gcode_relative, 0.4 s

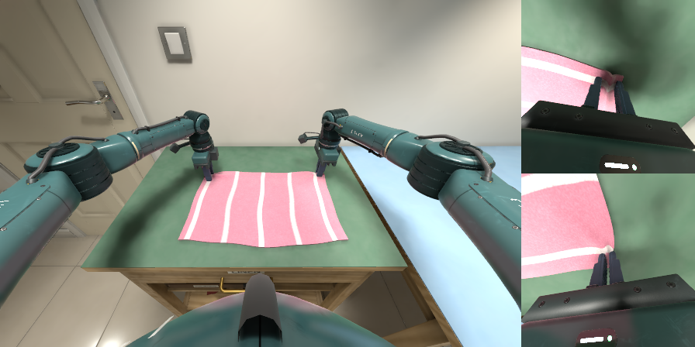R 629 -223 146, 0 2 -100, 100 0 0, 6. L 616 188 146, 1 0 -100, 100 1 1, 24. Base. Head 0 41. Camera 112 0 593, 75 0 -66, 0 -100 0

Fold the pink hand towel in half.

T1 G91 G1 X0.0 Y0.0 Z0.0 A0.0 B0.0 C0.0 S7.4
T2 G91 G1 X-0.8 Y-0.1 Z-0.8 A0.0 B0.0 C0.0 S19.3
